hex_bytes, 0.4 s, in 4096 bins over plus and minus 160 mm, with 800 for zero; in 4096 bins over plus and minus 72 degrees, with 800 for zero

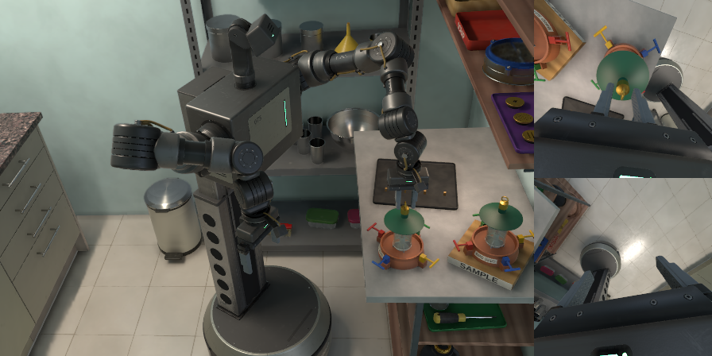R -102 1003 958, 0 100 0, -58 0 -82, 110. L 313 1110 1223, 0 100 0, -100 0 4, 32. Base. Camera 1321, -6 62 78, 100 9 0

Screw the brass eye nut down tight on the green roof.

8008008008008008000007F77FE780800800800B47800800800
